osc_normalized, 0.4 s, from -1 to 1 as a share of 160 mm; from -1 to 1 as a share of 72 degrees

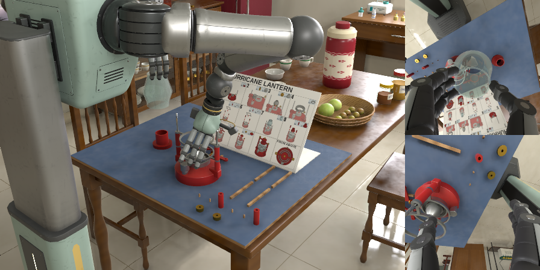R 360 -119 193, -10 27 -96, -94 -34 0, 126, tips 0 -76 145, 23 74 147, 0 74 147, -23 100 132. L 428 124 386, 0 0 -100, 53 85 0, 61, tips 0 39 145, 23 -33 146, 0 -39 147, -23 -33 147. Base. Camera -575 -951 863, 68 59 -44, 65 -76 -3

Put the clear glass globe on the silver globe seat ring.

[-0.005, -0.419, -0.391, 0.100, 0.020, -0.222, -1.00, 0.000, 0.000, 0.000, 0.000, 0.000, 0.000, 0.000, 0.000, 0.000, 0.000, 0.007, -0.006, 0.179, -0.602, -0.039, 0.001, -0.001, 0.305, 0.28, 0.000, 0.006, 0.000, 0.000, 0.000, 0.000, 0.000, 0.000, 0.000, 0.000, 0.000, 0.000, 0.000, 0.000, 0.000]
